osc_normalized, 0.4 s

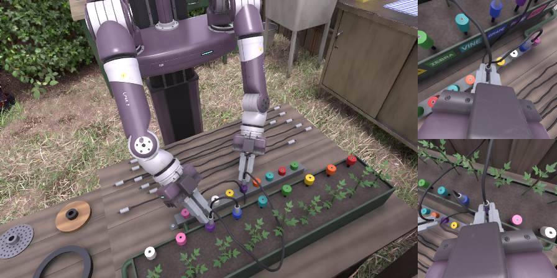R 629 -164 152, 59 34 -73, 50 -86 1, 11. L 535 5 87, 51 -44 -73, -65 -76 0, 11. Base. Camera 920 -247 706, -66 25 -70, 42 91 -6

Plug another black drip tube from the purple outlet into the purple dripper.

[0.000, 0.000, -0.006, 0.000, 0.000, 0.000, 1.00, 0.000, -0.005, -0.020, 0.000, 0.000, 0.000, 1.00, 0.000, 0.000, 0.000]
